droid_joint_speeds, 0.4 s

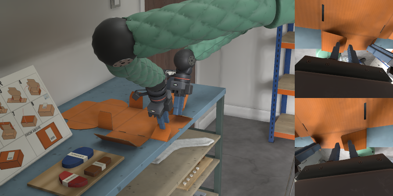R joints 71 23 -103 100 77 -56 66, 643 121 45, -8 32 -94, 22 -92 -33, 26. L joints 76 59 -112 117 72 -44 75, 614 239 46, 8 -33 -94, 22 -91 34, 26. Torso joints 859. Base. Camera -385 1430 724, 63 -69 -35, -75 -67 -2

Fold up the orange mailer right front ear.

[-0.06, -0.04, -0.01, -0.08, -0.04, 0.03, -0.02, 0.77, -0.08, -0.06, 0.00, -0.08, -0.05, 0.05, 0.01, 0.77, 0.001, 0.000, 0.000, 0.000]
